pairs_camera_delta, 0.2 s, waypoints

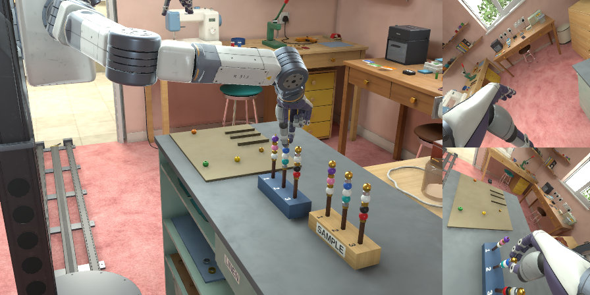R 157 -21 1181, 0 93 38, 31 -36 88, 8, tips 15 35 124, 23 57 125, 6 58 125, -10 40 59, -21 39 54. L -164 -511 1834, 0 93 37, -79 22 -57, 96, tips 15 12 123, 21 -106 124, 4 -106 125, -13 -107 122, -28 -104 102. Base. Camera 591, 0 -93 -37

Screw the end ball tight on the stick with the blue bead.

R: position x=+0 y=+0 z=+1 rotation rx=+0.0 ry=+2.3 rz=+0.9 grip=-8 thumb thumb_x=+1 thumb_y=+12 thumb_z=-3 index index_x=-1 index_y=-6 index_z=-2 middle middle_x=+0 middle_y=-7 middle_z=-3 ring ring_x=+0 ring_y=+1 ring_z=-2 little little_x=+0 little_y=+1 little_z=-1 | base forward=+0 left=+0 turn_left=+0.0
